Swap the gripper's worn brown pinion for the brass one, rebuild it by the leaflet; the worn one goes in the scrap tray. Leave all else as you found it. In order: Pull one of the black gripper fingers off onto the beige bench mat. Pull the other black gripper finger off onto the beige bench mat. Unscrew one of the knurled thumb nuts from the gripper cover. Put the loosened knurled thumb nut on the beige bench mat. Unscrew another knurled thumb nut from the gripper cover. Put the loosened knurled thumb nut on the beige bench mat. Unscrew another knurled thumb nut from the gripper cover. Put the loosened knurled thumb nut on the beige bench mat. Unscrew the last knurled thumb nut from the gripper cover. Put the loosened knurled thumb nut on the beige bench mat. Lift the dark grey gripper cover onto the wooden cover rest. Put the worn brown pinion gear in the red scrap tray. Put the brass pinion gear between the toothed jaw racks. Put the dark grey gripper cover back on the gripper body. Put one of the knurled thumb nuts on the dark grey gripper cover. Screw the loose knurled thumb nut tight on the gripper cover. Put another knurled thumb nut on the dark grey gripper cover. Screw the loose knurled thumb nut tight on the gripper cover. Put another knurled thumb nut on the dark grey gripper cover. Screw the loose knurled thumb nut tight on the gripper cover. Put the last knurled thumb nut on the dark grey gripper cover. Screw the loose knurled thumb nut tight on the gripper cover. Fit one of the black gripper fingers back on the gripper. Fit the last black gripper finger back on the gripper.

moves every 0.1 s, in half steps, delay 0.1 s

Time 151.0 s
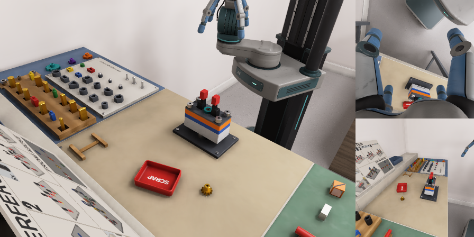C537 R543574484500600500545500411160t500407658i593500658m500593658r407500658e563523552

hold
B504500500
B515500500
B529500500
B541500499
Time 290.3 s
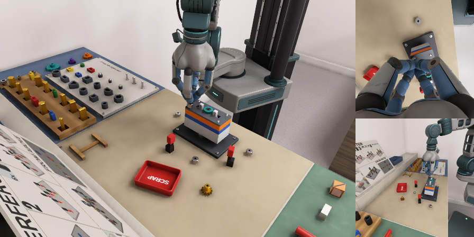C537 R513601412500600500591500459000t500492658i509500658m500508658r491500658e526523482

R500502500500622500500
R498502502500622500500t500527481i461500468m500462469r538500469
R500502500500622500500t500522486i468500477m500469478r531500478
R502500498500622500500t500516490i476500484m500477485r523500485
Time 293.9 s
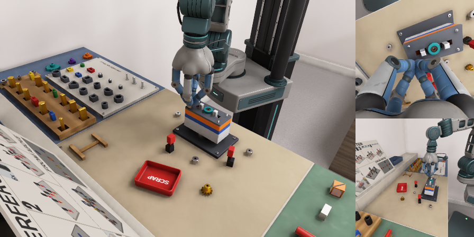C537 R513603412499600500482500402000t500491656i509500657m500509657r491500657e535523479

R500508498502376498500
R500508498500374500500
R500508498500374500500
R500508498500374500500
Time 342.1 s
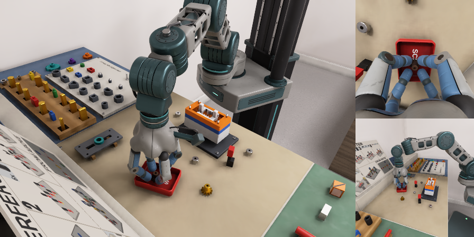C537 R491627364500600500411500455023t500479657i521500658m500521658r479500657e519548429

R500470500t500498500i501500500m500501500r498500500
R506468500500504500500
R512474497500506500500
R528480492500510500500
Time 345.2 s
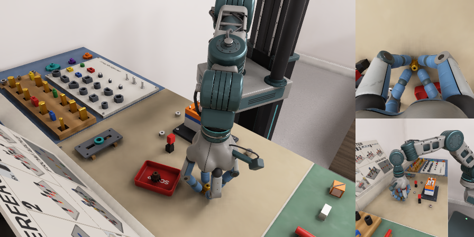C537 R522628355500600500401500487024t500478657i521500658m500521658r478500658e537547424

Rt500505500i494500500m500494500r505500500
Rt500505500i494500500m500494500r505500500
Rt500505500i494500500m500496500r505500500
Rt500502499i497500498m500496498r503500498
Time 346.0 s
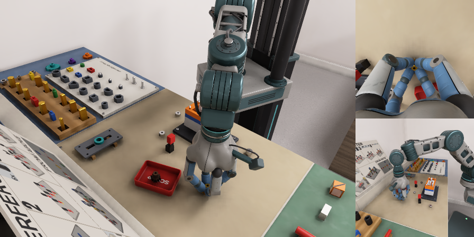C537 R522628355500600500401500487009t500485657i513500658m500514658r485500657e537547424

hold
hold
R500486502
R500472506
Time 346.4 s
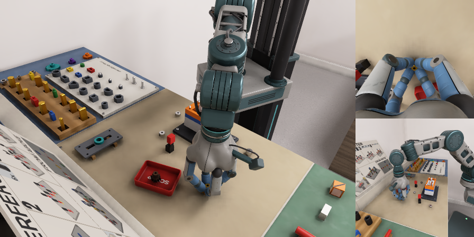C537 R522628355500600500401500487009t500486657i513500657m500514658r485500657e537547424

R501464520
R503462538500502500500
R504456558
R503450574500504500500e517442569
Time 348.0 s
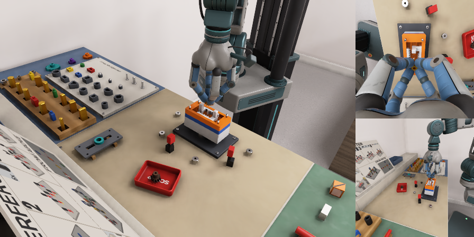C537 R526598407500600500400500495009t500486657i513500657m500514658r485500657e547523475

R498518500
hold
R500500500
hold
hold
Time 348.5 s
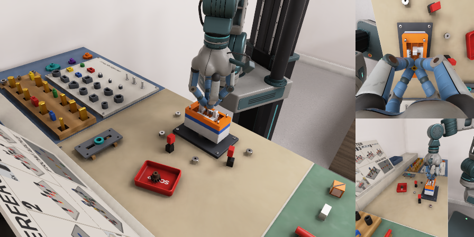C537 R525602407500600500400500495009t500486657i513500657m500514658r485500657e547523475

R500502500
R500504500
R500508500
R500510500
R500510500
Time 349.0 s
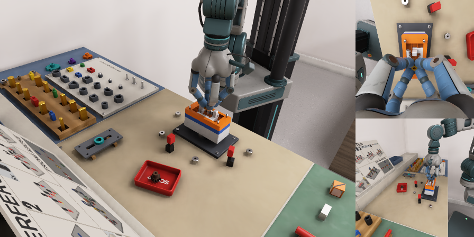C537 R525602407500600500400500495009t500486657i513500657m500514658r485500657e547523474

R500508500
R500508500
R500510500
R500510500
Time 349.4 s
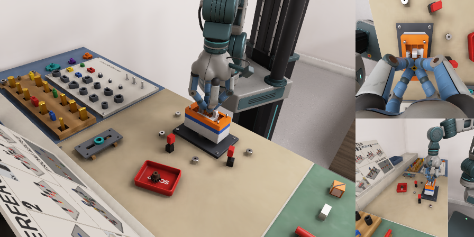C537 R526605407500600500400500495009t500486657i513500657m500514658r485500657e547523474

R500510500
R500508502
R500508502
R500508500
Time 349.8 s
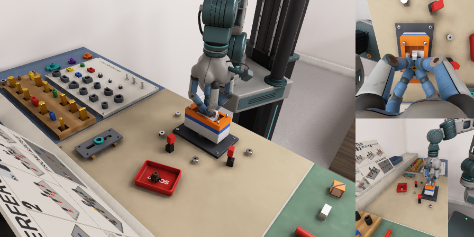C537 R526607407500600500400500495009t500486657i513500657m500514658r485500657e547523473

R500508500
R500506500
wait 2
Rt500502498i496500498m500496498r503500498
Rt500500501i501500500m500500501r500500501
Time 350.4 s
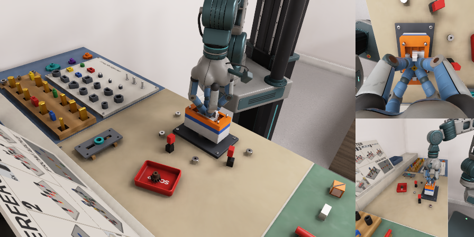C537 R526608407500600500400500495009t500486657i513500657m500514658r485500657e546523473

Rt500498500i502500500m500502500r498500500
Rt500496500i504500500m500504500r496500500
Rm500504500
hold
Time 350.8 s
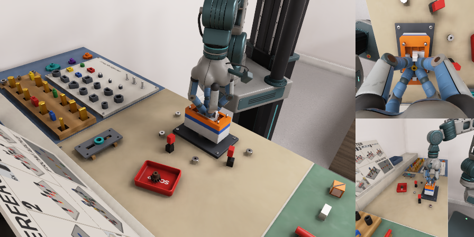C537 R526608407500600500400500495012t500483657i515500657m500515657r483500657e546523473

Rt500498501i504500501m500504501r497500501
Rt500498501m500505501
R500494500t500497501i504500501m500505501r497500501
R500476500m500505502
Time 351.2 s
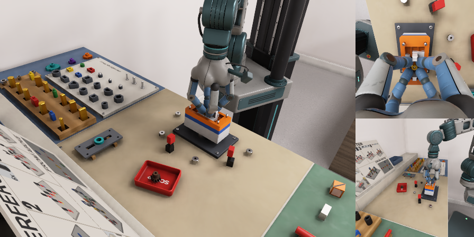C537 R526608407500600500400500495016t500482657i517500657m500517657r481500657e546523473

R498460500500498500500t500487500i514500500m500514500r487500500
R494450500500494500500t500477500i524500500m500524500r476500500
R484456497500490500500t500468500i533500500m500532499r467500500
R470466494500488500500t500465500i537500500m500536500r463500500
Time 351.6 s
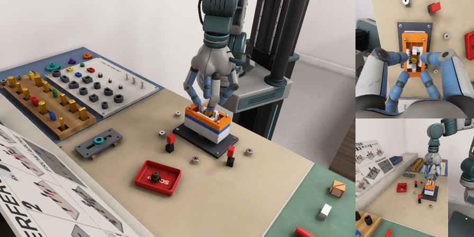C537 R525601407500600500400500494043t500469658i530500658m500530658r469500658e547523475

R453482491500488500500t500465500i537500500m500537500r463500500
R437498490500484500500i526500499m500526499r475500499
R421510487500480500500r487500499
R407520484500476500500t500497499
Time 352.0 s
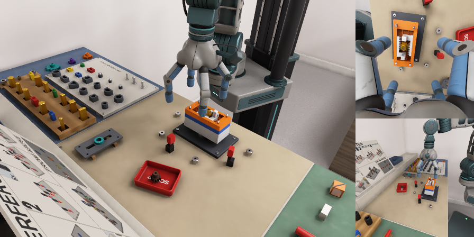C537 R514597405500600500402500482130t500424658i574500658m500574658r425500658e542523472

R398526481500472500500m500502500
R394530481500472500500
R392530481498472502500
R392528481498472502500
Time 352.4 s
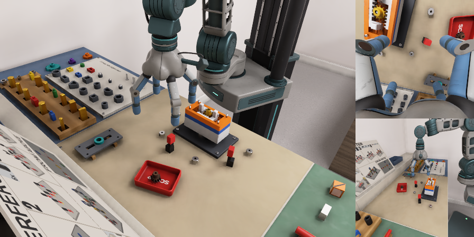C537 R495601402501600501406501465135t500423657i577500657m500577657r423500658e529525464

R394528481498472502500
R394528481498472500500
R394528481498472502500
R394530481498474502500
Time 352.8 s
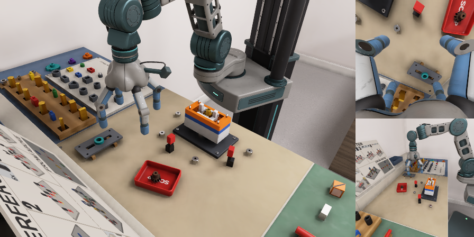C537 R470608398501600500417501444135t500423657i577500657m500577658r423500658e514531455

R407532482500476502500
R423536485500478502500
R449536489498484502500
R472536494498490502500
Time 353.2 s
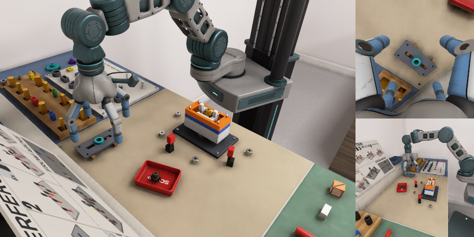C537 R451615394501600501428501430135t500423657i577500657m500577658r423500658e499542448

R488528497498494502500
hold
hold
R502498500500500500500
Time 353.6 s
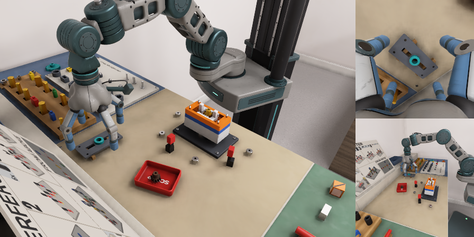C537 R449620394500600500431500428135t500423657i577500657m500577658r423500658e496545447

R500500500
hold
R500506500
R500518500
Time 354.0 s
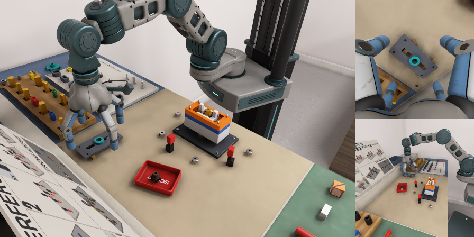C537 R449620394500600500431500427135t500423657i577500657m500577658r423500658e496545447

R502528500
R502534500
R500532500
R500526500
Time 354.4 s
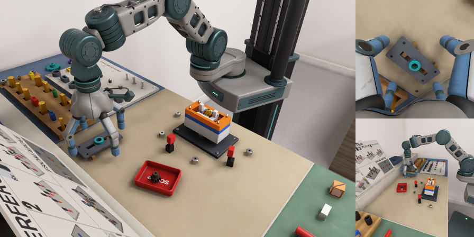C537 R449626394500600500431500428135t500423657i577500657m500577658r423500658e496545446

R500518500
hold
hold
hold
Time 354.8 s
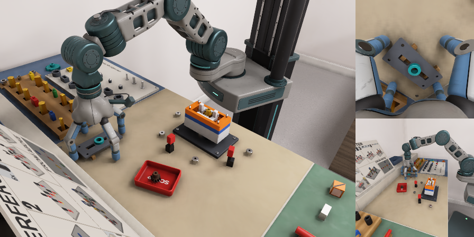C537 R449629394500600500431500428135t500423657i577500657m500577658r423500658e495546446

Rt500512500i487500500m500488500r512500500
hold
Rt500512500i488500500m500489500r511500500
Rt500499500i488500500m500501500r511500500
Ri488500500r512500500
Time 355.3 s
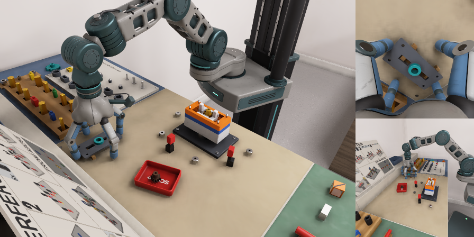C537 R449629394500600500431500428120t500432657i565500657m500571657r434500658e495546446

Ri488500500r512500500
Ri488500500r512500500
Ri488500500r512500500
Ri488500500r512500500
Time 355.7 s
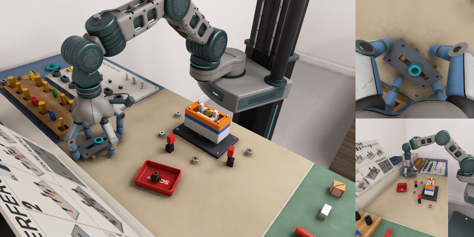C537 R449629394500600500431500428123t500430657i551500657m500572657r448500658e495546446

Ri488500500r513500500
Ri488500500r513500500
Ri488500500r513500500
Rt500501500i494500500r502500499
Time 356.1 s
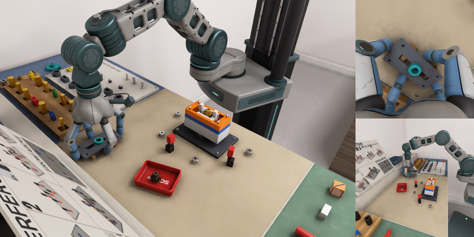C537 R449629394500600500431500428123t500430657i537500658m500572657r462500658e495546446

Rt500511500i486500494m500483500r515500494
Rt500522499i472500486m500467498r529500486
Rt500529497i463500479m500456494r539500479
Rr538500480
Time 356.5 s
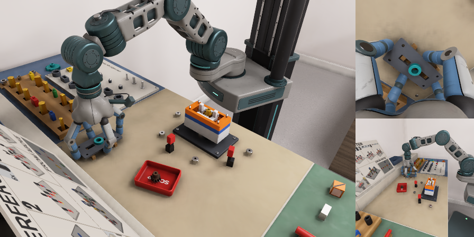C537 R449629394500600500431500428117t500433657i535500657m500570657r464500658e495546446

Ri464500481
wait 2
R500482500500504500500
R502464500500510500500
R508450501500518500500
R516446505500526500500
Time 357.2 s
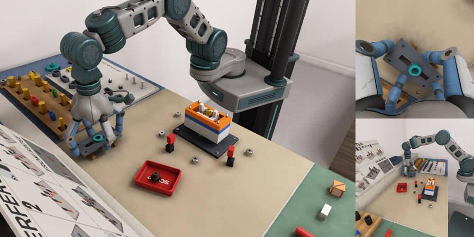C537 R449626394500600500429500430117t500433657i535500657m500570657r464500657e496545446

R533454508500532500500
R553466510500534500500
R577474513500540500500
R591474516500548500500
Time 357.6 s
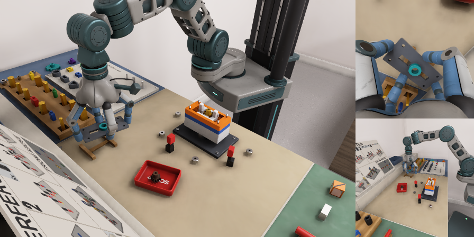C537 R456616395500600500415500447117t500433657i535500657m500570657r464500657e502539449

R600472519502552498500
R604472519502554498500
R606472519502556498500
R606472519502556500500
